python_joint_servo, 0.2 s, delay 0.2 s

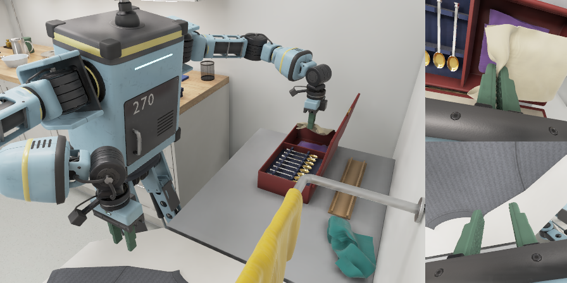R joints 115 85 -121 134 79 -78 -40, 283 -373 173, 0 0 -100, -100 0 0, 34. L joints 85 62 -86 81 85 -81 20, 483 455 148, -1 0 -100, 0 100 0, 4. Torso joints 510. Base. Camera 747 -718 750, -45 73 -50, 86 51 -2
right.servo_j([2.003, 1.489, -2.119, 2.340, 1.386, -1.354, -0.704])
right.gripper.move(0.034)
left.servo_j([1.486, 1.077, -1.504, 1.422, 1.482, -1.410, 0.346])
left.gripper.move(0.004)
torso.move(0.510)
base.move(0.000, 0.000, 0.000)

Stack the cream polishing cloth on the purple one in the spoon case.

left.servo_j([1.464, 1.069, -1.507, 1.464, 1.466, -1.391, 0.398])
